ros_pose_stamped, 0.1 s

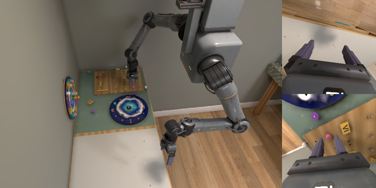R 346 -386 61, 0 0 -100, 96 -26 0, 37. L 246 348 171, 9 18 -98, -7 98 18, 94. Base. Camera 499 887 1233, -12 -69 -71, -99 15 3
right_pose: {position: {x: 0.3457, y: -0.3856, z: 0.0611}, orientation: {x: 0.795, y: 0.607, z: 0.000, w: 0.002}}
right_gripper: {position: 0.0365}
left_pose: {position: {x: 0.2456, y: 0.3484, z: 0.1708}, orientation: {x: -0.033, y: 0.994, z: 0.090, w: 0.049}}
left_gripper: {position: 0.0940}
base: {forward: 0.0000, left: 0.0000, turn_left: 0.000}

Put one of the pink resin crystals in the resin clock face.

right_pose: {position: {x: 0.3457, y: -0.3855, z: 0.0556}, orientation: {x: 0.795, y: 0.607, z: 0.000, w: 0.002}}
left_pose: {position: {x: 0.2457, y: 0.3484, z: 0.1710}, orientation: {x: -0.033, y: 0.994, z: 0.090, w: 0.049}}
